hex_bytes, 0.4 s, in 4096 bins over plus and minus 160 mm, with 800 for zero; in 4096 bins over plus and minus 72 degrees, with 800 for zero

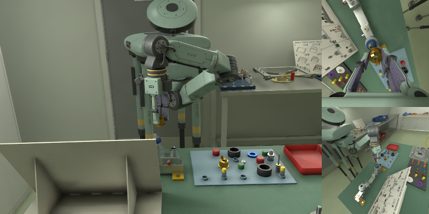R -22 355 939, 0 100 0, 47 -1 89, 31. Base. Camera 1425, -2 32 95, 100 5 0

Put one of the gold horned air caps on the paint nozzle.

86D7828A7800804811C71800800800
